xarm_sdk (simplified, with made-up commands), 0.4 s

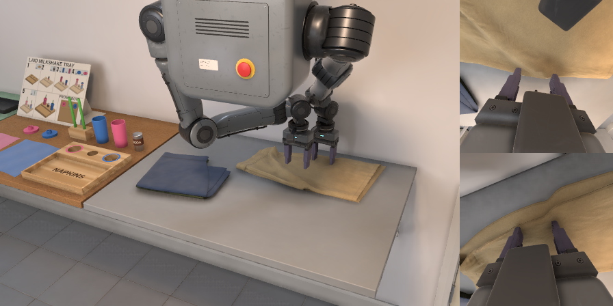R 556 -59 17, 0 0 -100, -13 -99 0, 62. L 371 -20 86, 0 0 -100, -13 -99 0, 61. Base. Camera -996 -504 887, 78 43 -46, 46 -89 -4
right.set_servo_cartesian([555.9, -58.9, 16.5, 180.0, 0.3, -7.2])
right.set_gripper_position(558)
left.set_servo_cartesian([371.5, -19.6, 86.2, -179.9, 0.0, -7.2])
left.set_gripper_position(553)
base.move(0.0, 0.0, 0.0)

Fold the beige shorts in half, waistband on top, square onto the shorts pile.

right.set_servo_cartesian([554.5, -59.1, 13.8, 180.1, 0.2, -7.1])
left.set_servo_cartesian([358.2, -36.5, 65.3, -180.0, 0.1, -7.2])
base.move(-0.1, 0.0, 0.0)
